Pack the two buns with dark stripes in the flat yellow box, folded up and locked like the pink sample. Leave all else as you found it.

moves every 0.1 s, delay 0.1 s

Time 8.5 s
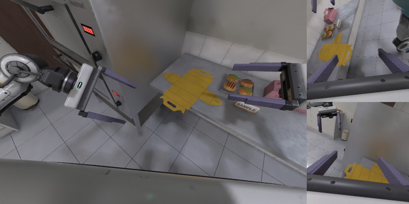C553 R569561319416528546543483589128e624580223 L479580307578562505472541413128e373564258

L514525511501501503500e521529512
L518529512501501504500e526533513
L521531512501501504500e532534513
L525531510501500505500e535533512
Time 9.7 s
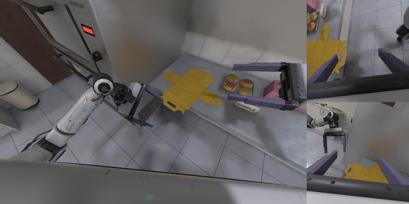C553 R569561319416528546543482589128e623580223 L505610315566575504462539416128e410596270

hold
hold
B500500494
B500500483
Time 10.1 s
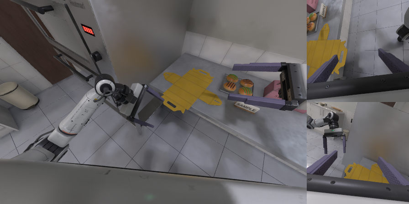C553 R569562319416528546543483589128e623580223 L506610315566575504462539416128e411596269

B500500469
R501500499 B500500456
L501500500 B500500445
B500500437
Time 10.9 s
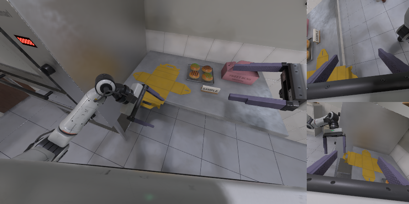C553 R569562319416528546543483589128e623580226 L506610315566575504462539416128e410596267

B500500437
B500500445
R499500500 B500500456
B500500468
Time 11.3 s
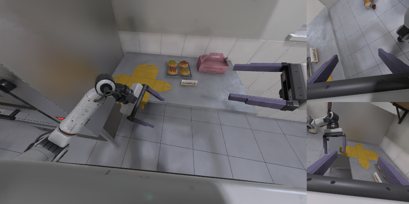C553 R569562319416528546543483589128e623580225 L506610315566575504462539416128e410596268

B500500482
R499500501 L499500500 B503500494
R498500501 B513500500
B528500501
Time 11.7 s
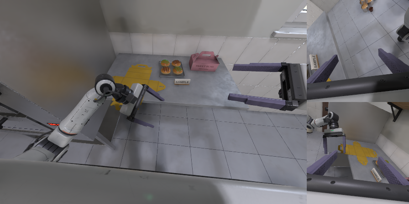C553 R569561319416528546543482589128e623580223 L506610315566575505462539416128e411597270

B542500500
B550500499
B553500499
B549500500
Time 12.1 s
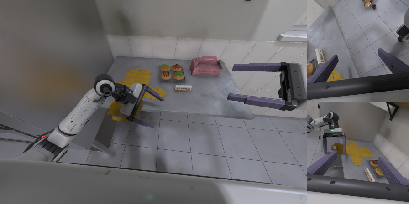C553 R569562319416528546543483589128e623580220 L506610315566575505462539416128e411596266

B540500500
B526500499
B510500500
B500500508
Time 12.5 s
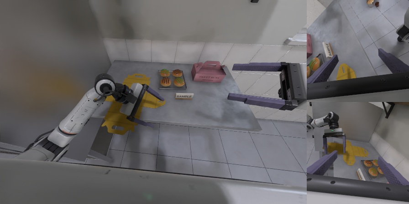C554 R569562319416528546542483589128e623580222 L506611315566575504462538416128e411596268

B498500521
L499500500 B499500536
R499501502 B500500549
L499500500 B501500559
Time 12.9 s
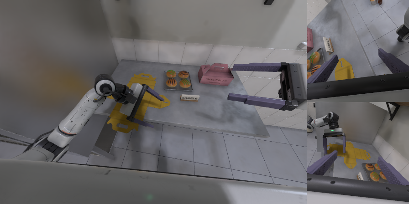C553 R569562319416528546542483589128e624580220 L506610315566575504462539416128e412596271

L499500500 B501500566
B500500570
B500500570
R499499500 B500500566
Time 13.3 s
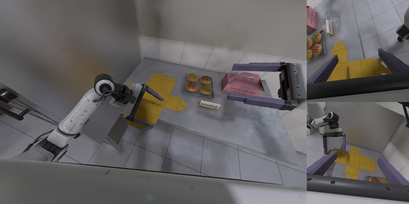C553 R569562319416528546542483589128e624580220 L506610315567575504462539416128e412596272

R500500500 L500500500 B500500560
B500500551
B500500538
L501500500500500501500 B500500524
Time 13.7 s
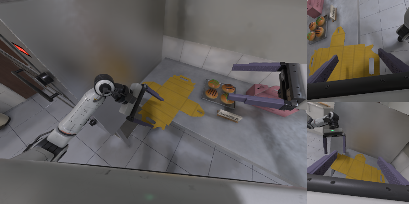C553 R569562319416528546542483589128e624580221 L506610315567574504462539416128e412596271

R501500500
R502500499 L501500500
hold
hold
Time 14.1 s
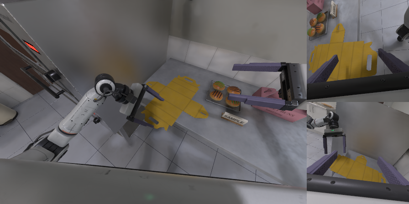C553 R569562319416528546543483589128e623580223 L506610315566575504462539416128e411596270

L500500500
hold
hold
R499516504495502495500 L500503513498499503500
R497532509490505489500 L499506526495499507500
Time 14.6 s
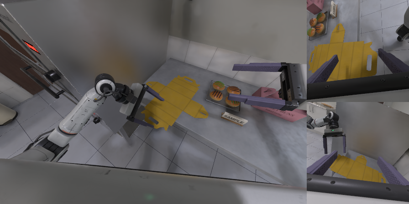C553 R569562319416528546543483589128e623580223 L506610315566575504462538416128e411596270

R497538511489506487500 L499507530494499508500
R498538510489505487500 L499506530494498508500
R498537509489505488500 L499505529494498508500
R499537509489506488500 L499505530495498508500
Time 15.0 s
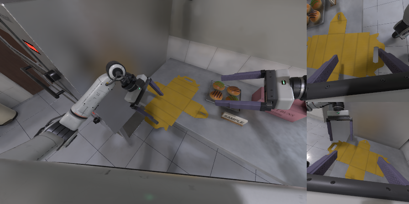C553 R568579324428552545547490588128e628573224 L505613329556583498460525412128e418591282

R499537509489506487500 L499506530495498508500e523483523
R498536509489506487500 L498506530495498508500
R498536508488506487500 L499506530495498508500
R499536508488505487500 L499506531495498508500
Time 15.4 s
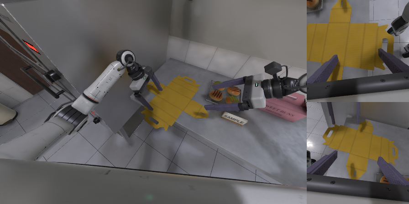C553 R567595328444572540553495584128e629569232 L505616342545589492460512409128e428582292

R499535508489505488500 L499506530495498508500
R498535508489506488500 L498506528495498508500
R498535507489505487500 L498503517498498505500
R499532507490505488500 L499501506500499502500
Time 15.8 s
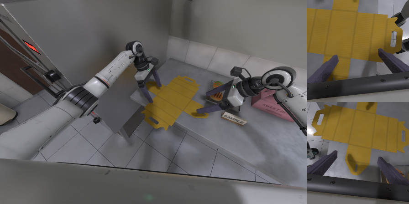C553 R566611331462588529560499580128e624572245 L505618354535592485461500408128e440569301

R499519504494503493500
R500506501498501497500
hold
hold
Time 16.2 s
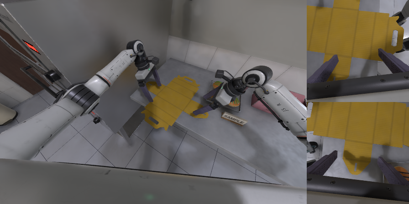C553 R566618333471593523563500578128e619575253 L504618355534593485461500408128e442568302

R498510501
R496521503
R496525503
R497523503
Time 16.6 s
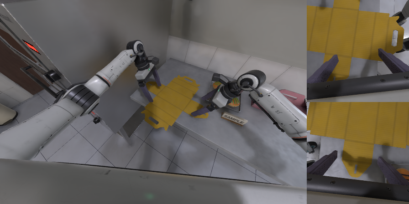C553 R565624333471593523562500578128e618576252 L504618355534593485462500408128e442568302

R498519502
R499513501e496507497
R500507500
R500504500500500500481
